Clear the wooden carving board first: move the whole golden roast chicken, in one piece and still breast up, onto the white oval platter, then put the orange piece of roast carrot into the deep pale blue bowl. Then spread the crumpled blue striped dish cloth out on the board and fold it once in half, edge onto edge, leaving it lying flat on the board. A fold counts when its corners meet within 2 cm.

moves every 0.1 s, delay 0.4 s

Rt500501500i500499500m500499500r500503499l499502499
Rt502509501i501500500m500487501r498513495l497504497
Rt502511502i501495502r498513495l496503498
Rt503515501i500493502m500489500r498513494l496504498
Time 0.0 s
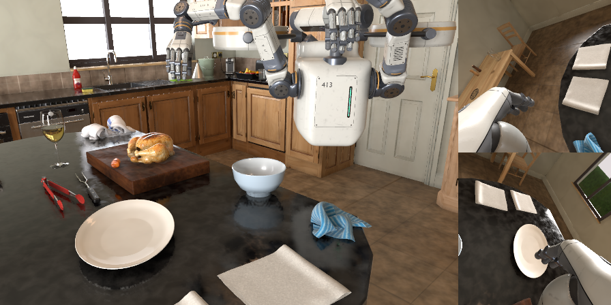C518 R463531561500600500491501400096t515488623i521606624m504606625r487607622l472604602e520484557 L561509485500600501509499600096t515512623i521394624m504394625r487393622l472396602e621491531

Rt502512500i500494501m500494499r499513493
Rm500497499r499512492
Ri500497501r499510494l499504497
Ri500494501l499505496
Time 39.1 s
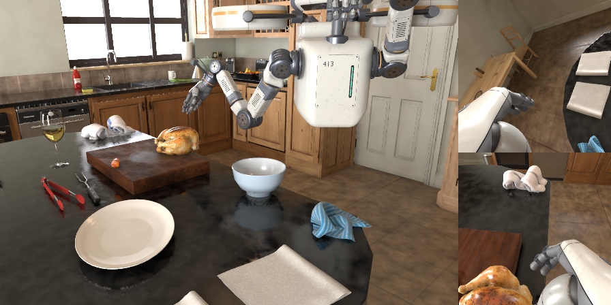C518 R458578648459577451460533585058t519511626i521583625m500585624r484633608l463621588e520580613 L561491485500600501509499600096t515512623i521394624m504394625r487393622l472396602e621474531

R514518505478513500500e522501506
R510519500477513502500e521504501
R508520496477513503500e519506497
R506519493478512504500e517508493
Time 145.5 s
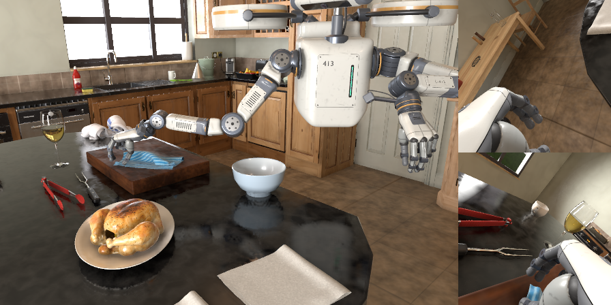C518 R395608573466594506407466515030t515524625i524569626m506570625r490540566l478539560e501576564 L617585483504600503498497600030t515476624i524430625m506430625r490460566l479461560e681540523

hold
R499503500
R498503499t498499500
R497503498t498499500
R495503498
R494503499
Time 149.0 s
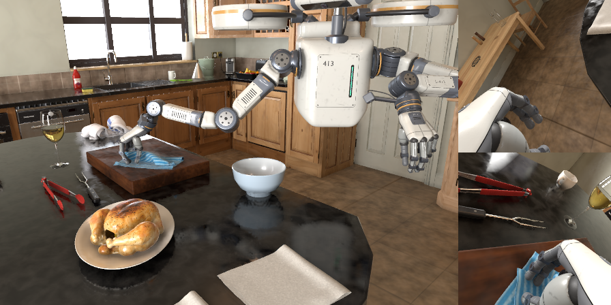C518 R405610578499600500401499511016t515532624i524562625m506562626r490540567l478539560e496572567 L617585483504600503498497600030t515476624i524430625m506430625r490460566l479461560e681540523

hold
hold
R502499500500496500500
R505498500500493500500
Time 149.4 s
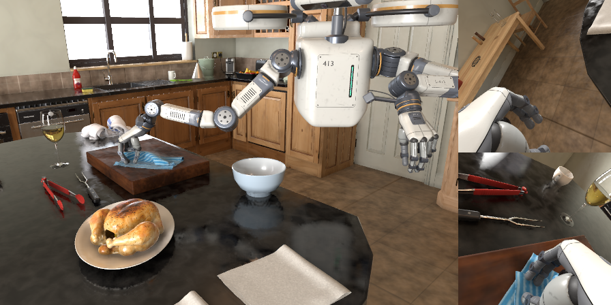C518 R404610578499600500401499516016t515532624i524562625m506562626r490540567l478539560e495571566 L617585483504600503498497600030t515476624i524430625m506430625r490460566l479461560e681540523

R508498500500493500500
R509500500500495500500
R506503500500497500500
R502504500
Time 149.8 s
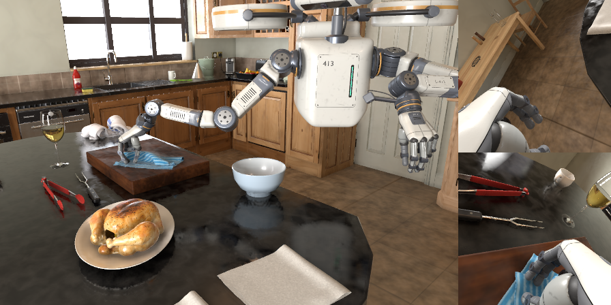C518 R405609578499600500401499510016t515532624i524562625m506562626r490540567l478539560e496571567 L617585483504600503498497600030t515476624i524430625m506430625r490460566l479461560e681540523

R500503500
hold
R499500500500502500500
R497500500500504500500
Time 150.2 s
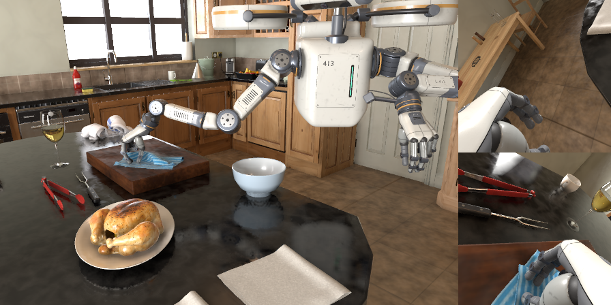C518 R408610578499600500400499505016t515532624i524562625m506562626r490540567l478539560e498573567 L617585483504600503498497600030t515476624i524430625m506430625r490460566l479461560e681540523

R496500500
R496501500500501500500
R496501500500503500500
R496500500500505500500m500501500
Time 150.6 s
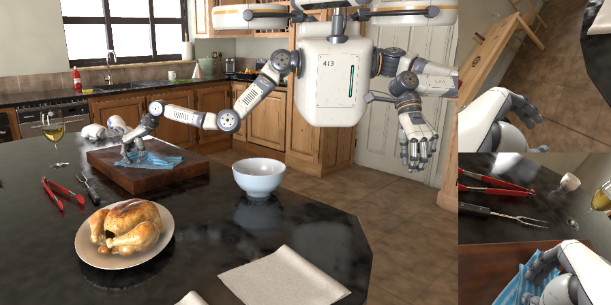C518 R407610578499600500400499509015t515532624i524562625m506562625r490540567l478539560e497573566 L617585483504600503498497600030t515476624i524430625m506430625r490460566l479461560e681540523

R497500500500504500500
hold
Ri500501500
hold
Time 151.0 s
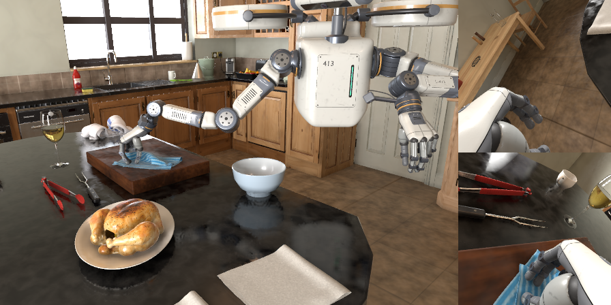C518 R405610578499600500401499513015t515532624i524562625m506562625r490540567l478539560e496572566 L617585483504600503498497600030t515476624i524430625m506430625r490460566l479461560e681540523

R500500500t500495500i500506500m500505500
R500495500
R500490499500499500500
R499491495500495500500
R498494490500491500500
R498498486500488500500
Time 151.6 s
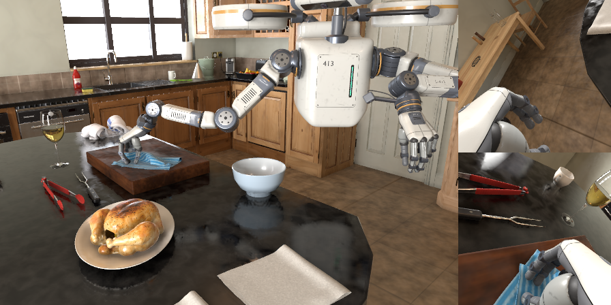C518 R405609578499600500401499514023t515528624i524566625m506566625r490540567l478539560e496571566 L617585483504600503498497600030t515476624i524430625m506430625r490460566l479461560e681540523

R498500485500488500500
R498502489500493500500
R499503494
R500502497
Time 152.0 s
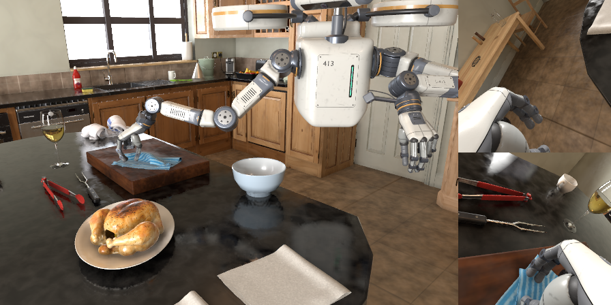C518 R404607574499600501400499502026t515527624i524568625m506567625r490540567l478539560e495570566 L617585483504600503498497600030t515476624i524430625m506430625r490460566l479461560e681540523

hold
hold
R500504500
R500508501
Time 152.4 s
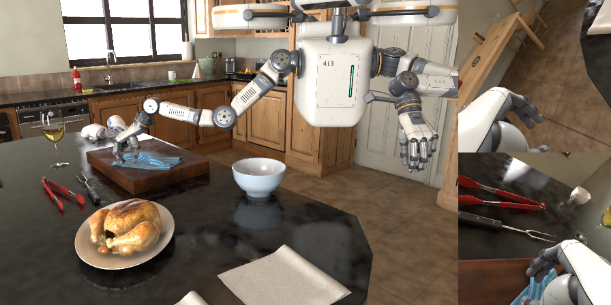C518 R404608571499600501400499496026t515527624i524568625m506567625r490540567l478539560e495570566 L617585483504600503498497600030t515476624i524430625m506430625r490460566l479461560e681540523

R501509501
R501508500
R500505500
hold
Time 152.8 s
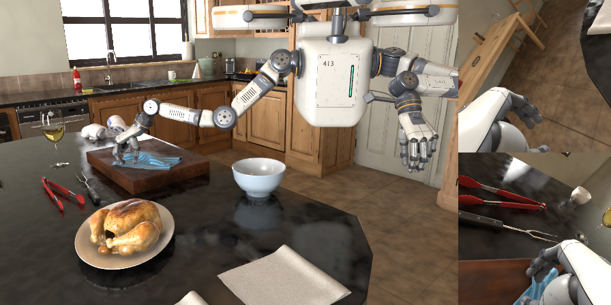C518 R404610571499600500400499496026t515527624i524568625m506567625r490540567l478539560e495570566 L617585483504600503498497600030t515476624i524430625m506430625r490460566l479461560e681540523

hold
R500504500t500492501i500506501m500508501
R499504500500501499500t500488500i500509500m500513500
R498504500500502499500t500487501m500514501
R498504499500502500500t500488501m500511501
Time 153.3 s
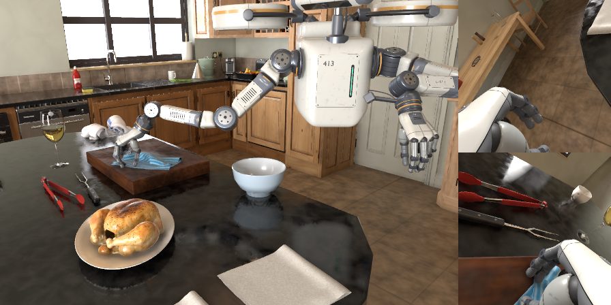C518 R404610571498600500400498496026t515526624i524568625m506567625r490540567l478539560e495571567 L617585483504600503498497600030t515476624i524430625m506430625r490460566l479461560e681540523

R498503499499502500500t500490500i500501500m500507501
R499504499
R499504499500501499500m500501500
Rt501507500i500498500m500499500r500500499l501500499
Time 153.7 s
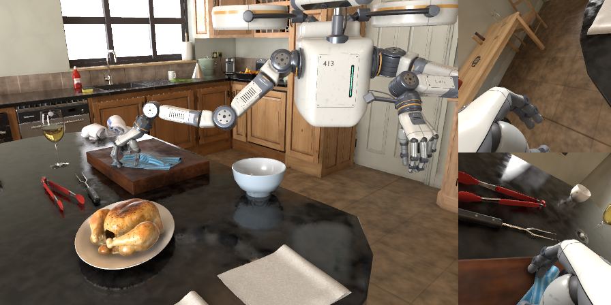C518 R403610571498600501400498499047t515517625i524577625m506580625r490540567l478539560e494570567 L617585483504600503498497600030t515476624i524430625m506430625r490460566l479461560e681540523

Rt501518498i499494499m500494499r500500497l501500497
R501503499500500500500t502526496i499490498m500490498
Rt502522495i499491498m500490498r500500497
Rt501510498i500495499r500500497l500500497
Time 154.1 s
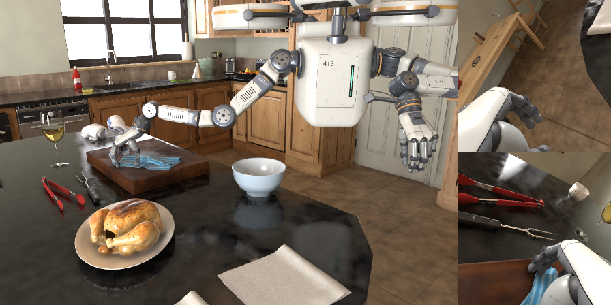C518 R402611571499600500400499500051t515512624i524576625m506581625r490540566l479539560e494569567 L617585483504600503498497600030t515476624i524430625m506430625r490460566l479461560e681540523

Rt500500501i500498501m500498501r500500497
Rt499494503i501500501r500500497
R501502500t499494502r500500497l500501498
Rt499495502m500500501r500501498l500501498
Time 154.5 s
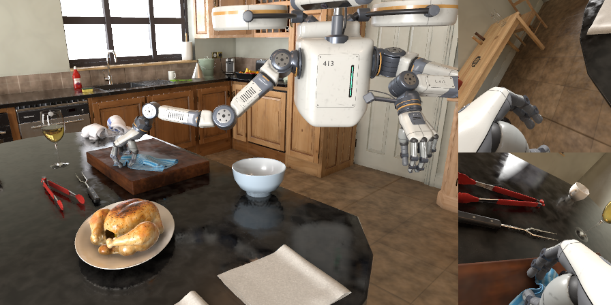C518 R402611571498600500400498500016t517537620i523566623m506570623r490540562l479540556e494569567 L617585483504600503498497600030t515476624i524430625m506430625r490460566l479461560e681540523

Ri500501501
Rt499495502m500501501r500501501l500500501
Rr500501502l500499502
Rm500500501r500500503l500499503
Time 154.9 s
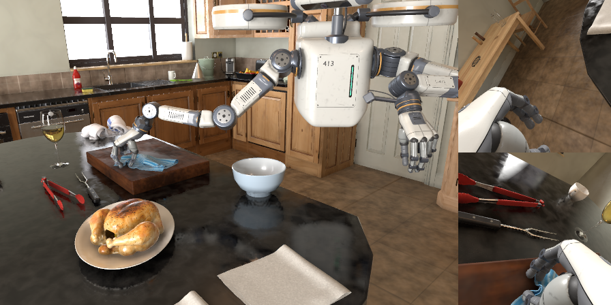C518 R402611571498600500400498500020t516533622i524566624m506570624r490540559l479540553e494570566 L617585483504600503498497600030t515476624i524430625m506430625r490460566l479461560e681540523

R501498500r500500503
R501488500l501500502
R500481500i500499500r500500502l501500502
R500482500t500492500i500505500m500502500r500500502l500500502
R500489500t500489500i500510500m500506500l500500502
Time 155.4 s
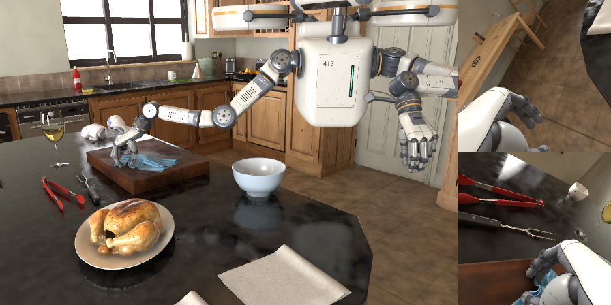C518 R403610571499600500400499500024t515529624i523567625m506570625r490541562l478539556e494569566 L617585483504600503498497600030t515476624i524430625m506430625r490460566l479461560e681540523

Rr500500502
hold
Rr500499501
hold
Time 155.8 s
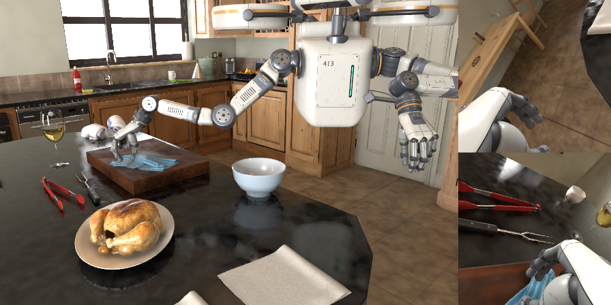C518 R403604571499600500400499500038t515521624i523573625m506574625r490541564l479539559e493568566 L617585483504600503498497600030t515476624i524430625m506430625r490460566l479461560e681540523

hold
hold
R499499500
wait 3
R494500502500502505500
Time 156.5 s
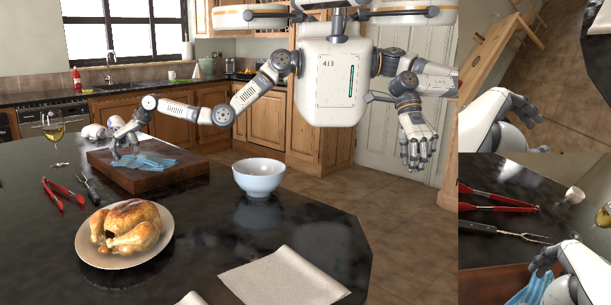C518 R402603571499600500400499500044t515518624i523577625m506576625r490540566l479539559e493568566 L617585483504600503498497600030t515476624i524430625m506430625r490460566l479461560e681540523

R488500505501504510500
R483500507501505513500
R481500508501506514500
R480501508502506515500
R481501507502506515500
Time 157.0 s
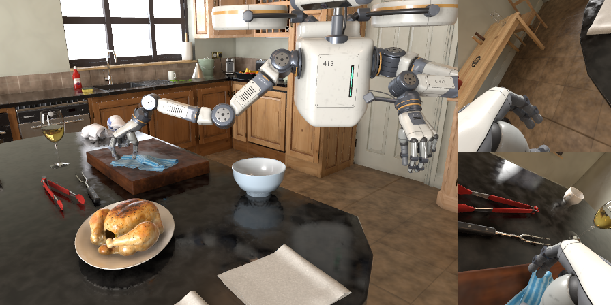C518 R400603572491600501400491503044t515518624i523577625m506576625r490540566l479539559e494569566 L617585483504600503498497600030t515476624i524430625m506430625r490460566l479461560e681540523

R484502505501505513500
R487504504501504510500
R489507504501504508500
R490507503501503507500
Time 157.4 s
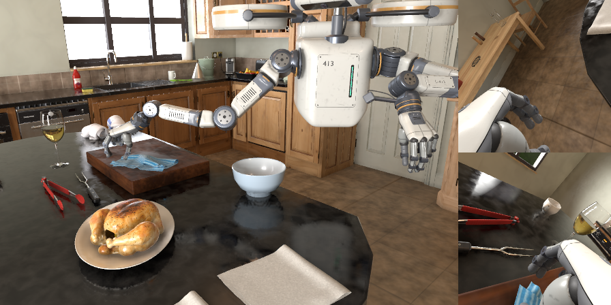C518 R391603575472596504404472510044t515518624i523577625m506576625r490540566l479539559e495570567 L617585483504600503498497600030t515476624i524430625m506430625r490460566l479461560e681540523

R494505500
hold
R500500500500500501500
hold
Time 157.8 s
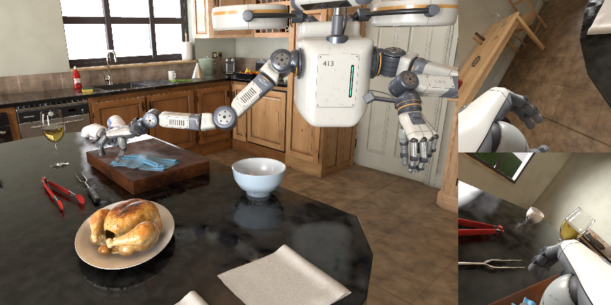C518 R385605577459591507410459515044t515518624i523577625m506576625r490540566l479539559e494570567 L617585483504600503498497600030t515476624i524430625m506430625r490460566l479461560e681540523

hold
R500503499
R500505499
R499505499
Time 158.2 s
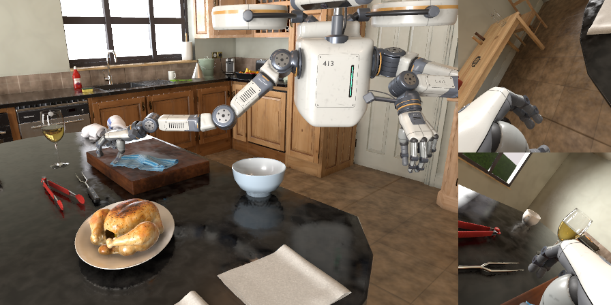C518 R384606577456590508412456516044t515518624i523577625m506576625r490540566l479539559e494570567 L617585483504600503498497600030t515476624i524430625m506430625r490460566l479461560e681540523

R499504500
R500504500
hold
R499503500t500498501
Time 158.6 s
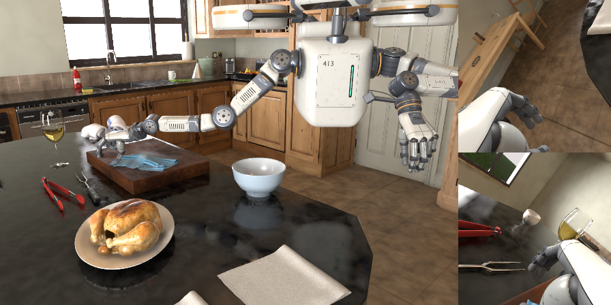C518 R384607576456590508412456515044t515518624i523577625m506576625r490540566l479539559e494569567 L617585483504600503498497600030t515476624i524430625m506430625r490460566l479461560e681540523

R497503501
R496503501t500497501
R496504502
R496504502t500497500
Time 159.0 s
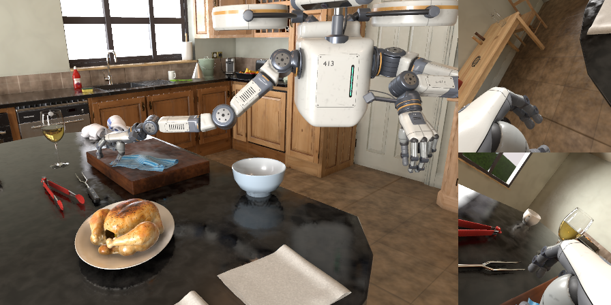C518 R384607576456590508412456515042t515519624i523577625m506576625r490540566l479539559e493569568 L617585483504600503498497600030t515476624i524430625m506430625r490460566l479461560e681540523

R496504502t500496500
Rt499496500
hold
R500504500
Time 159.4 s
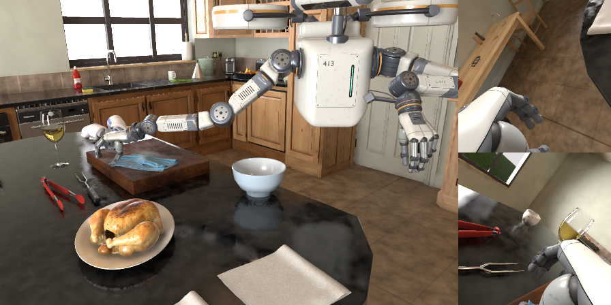C518 R382607577456590508412456516043t515519624i523577625m506576625r490540566l479539559e491567569 L617585483504600503498497600030t515476624i524430625m506430625r490460566l479461560e681540523

hold
Rt499496501
R499504501
R498504501
R497504502t499497500
R497504502
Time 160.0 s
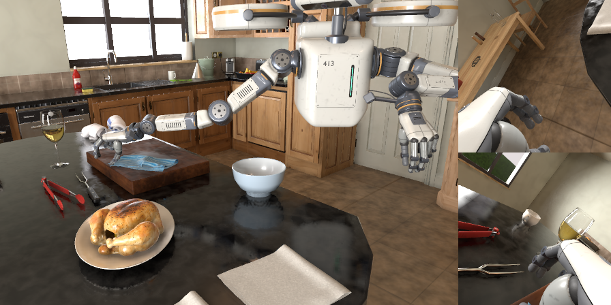C518 R381607577456590508412456516044t515517624i523577625m506576625r490540566l479539559e490566569 L617585483504600503498497600030t515476624i524430625m506430625r490460566l479461560e681540523

R497504502
R498504502t499498500
hold
R500504501
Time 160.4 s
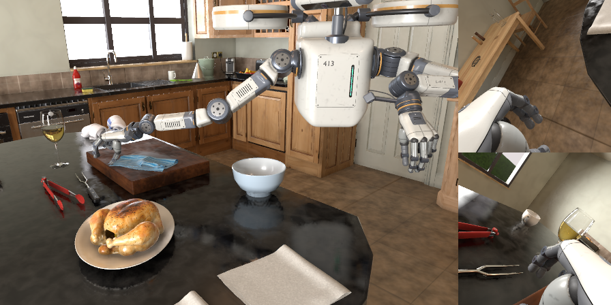C518 R380607578456590507412456516045t515516625i523577625m506576625r490540566l479539559e489564570 L617585483504600503498497600030t515476624i524430625m506430625r490460566l479461560e681540523

Rt499499500
hold
hold
R499504501
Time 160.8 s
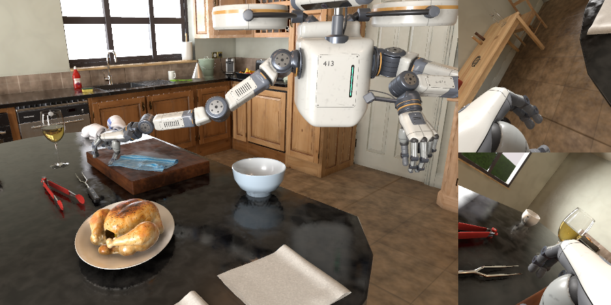C518 R379607579456590508412456516045t515517624i523577625m506576625r490540566l479539559e488563571 L617585483504600503498497600030t515476624i524430625m506430625r490460566l479461560e681540523

R499504502
R499503503
R499503504
R498503504
R499503503
R500503502
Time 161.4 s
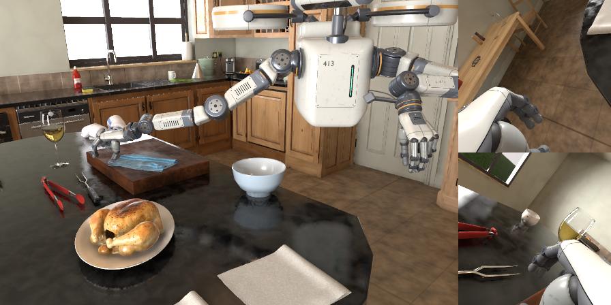C518 R379607579456590507412456516044t515517624i523577625m506576625r490540566l479539559e487562572 L617585483504600503498497600030t515476624i524430625m506430625r490460566l479461560e681540523

hold
hold
R500500500
R501497500
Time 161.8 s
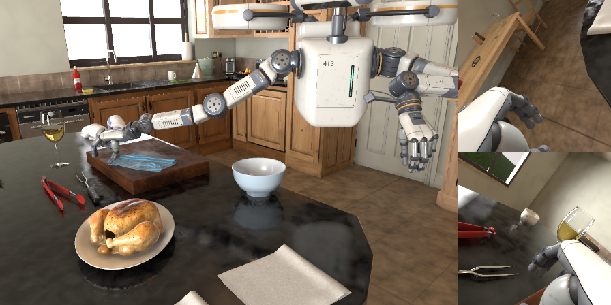C518 R378607580456590508412456516044t515517624i523577625m506576625r490540566l479539559e486561573 L617585483504600503498497600030t515476624i524430625m506430625r490460566l479461560e681540523

R501493501
R501490501t500501500
R501488502
R501488502
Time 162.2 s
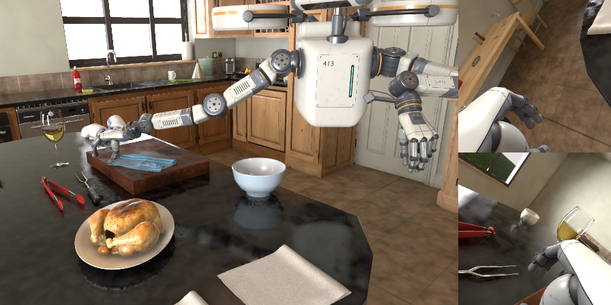C518 R378607581457590508412456516045t515516625i523577625m506576625r490540566l479539559e487561573 L616585483504600503498497600030t515476624i524430625m506430625r490460566l479461560e681540523

R501490502
R502492501
R501496501
hold
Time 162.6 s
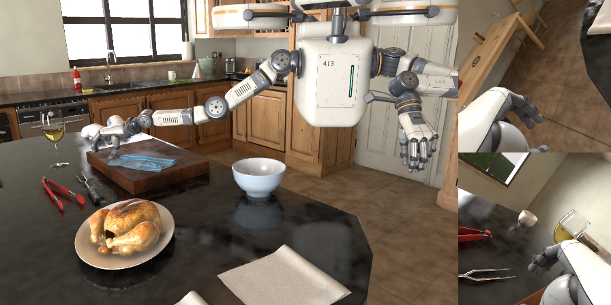C518 R378602581457590508412456516045t515517625i523577625m506576625r490540566l479539559e488563572 L617585483504600503498497600030t515476624i524430625m506430625r490460566l479461560e681540523

hold
hold
R505501507
R511503514e509513500
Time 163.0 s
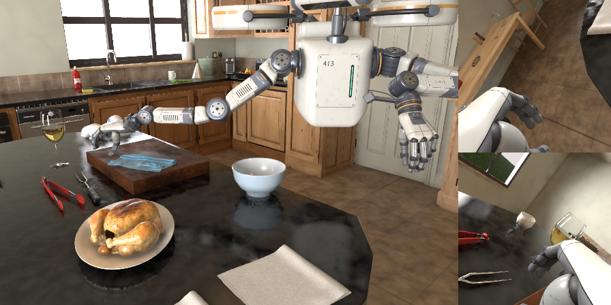C518 R379600582457590508412456515045t515517625i523577625m506576625r490540566l479539559e489564571 L617585483504600503498497600030t515476624i524430625m506430625r490460566l479461560e681540523

R515506518
R515508519
R512510516
R508510511
R505508506
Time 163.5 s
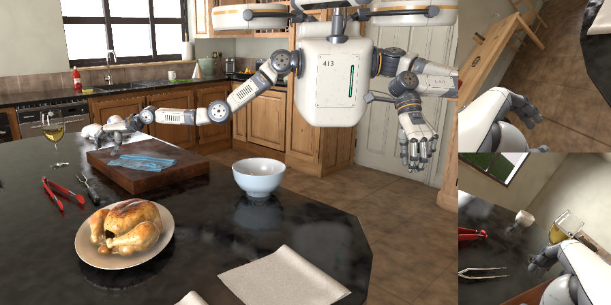C518 R382601586456590508412456516045t515517625i523577625m506576625r490540566l479539559e492569572 L617585483504600503498497600030t515476624i524430625m506430625r490460566l479461560e681540523

R503506504
R501503504
R501502504
R501500504
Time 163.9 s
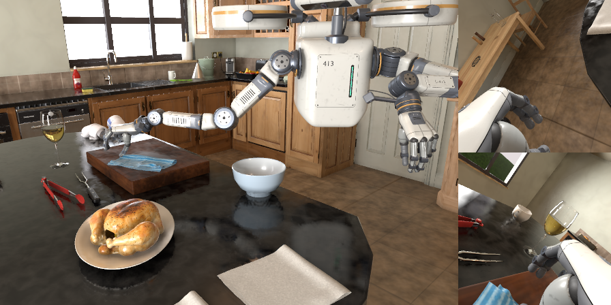C518 R387605592457590508412456516045t515517625i523577625m506576625r490540566l479539559e496573575 L617585483504600503498497600030t515476624i524430625m506430625r490460566l479461560e681540523

R501500504
R501500505
R502500504
R501500503
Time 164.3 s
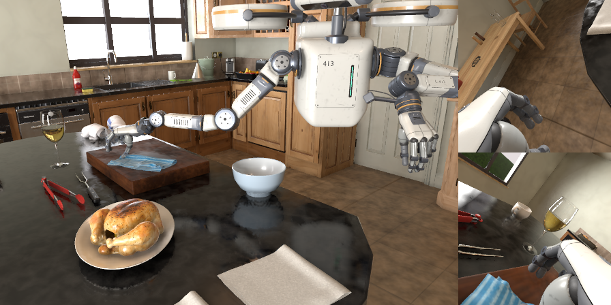C518 R387606593457590508412456515045t515517625i523577625m506576625r490540566l479539559e496574576 L617585483504600503498497600030t515476624i524430625m506430625r490460566l479461560e681540523

R500500501
hold
hold
R500501501
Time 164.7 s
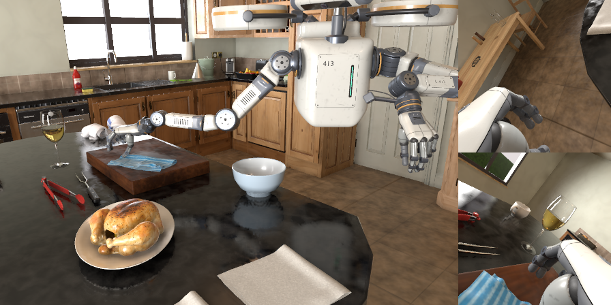C518 R388606595457590508412456516045t515517625i523577625m506576625r490540566l479539559e497574577 L617585483504600503498497600030t515476624i524430625m506430625r490460566l479461560e681540523

R501502502
R501501504
R501501504
R501500504
R502500504
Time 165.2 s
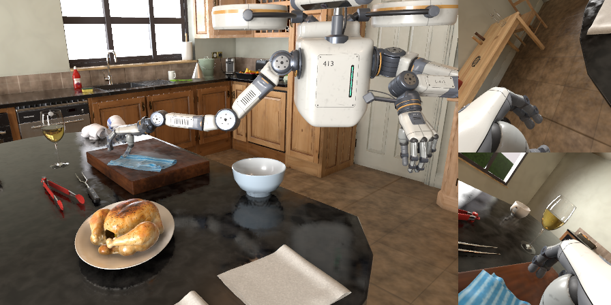C518 R388606595457590508412456516045t515517625i523577625m506576625r490540566l479539559e497574577 L617585483504600503498497600030t515476624i524430625m506430625r490460566l479461560e681540523

hold
hold
hold
R500500501
